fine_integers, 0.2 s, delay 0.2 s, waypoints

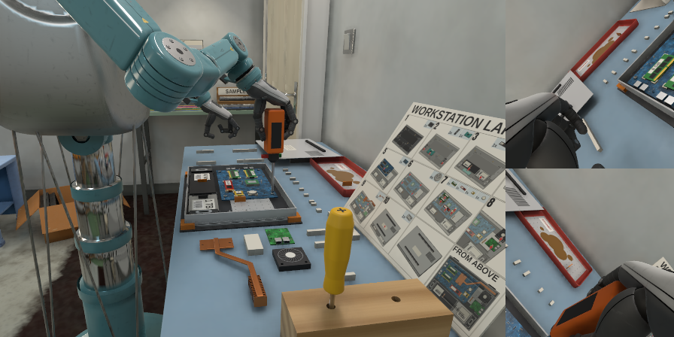R 456 -95 174, 4 -9 -99, 100 8 4, 36, tips 15 19 124, 20 70 125, 4 70 125. L 351 246 90, 1 0 -100, -100 10 -1, 28, tips 16 -17 107, 16 -77 108, 6 -43 74. Base. Camera 261 -908 348, 16 94 -30, 99 -17 0
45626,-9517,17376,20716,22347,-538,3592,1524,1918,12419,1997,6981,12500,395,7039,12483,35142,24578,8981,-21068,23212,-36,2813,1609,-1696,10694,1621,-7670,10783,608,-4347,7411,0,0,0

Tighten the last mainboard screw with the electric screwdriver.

45539,-9686,16778,20661,22369,-463,2009,1868,4921,11548,2027,5077,11905,442,6111,12218,35194,24564,8963,-21071,23216,-27,2788,1610,-1673,10692,1627,-7710,10803,609,-4400,7354,5,3,-4
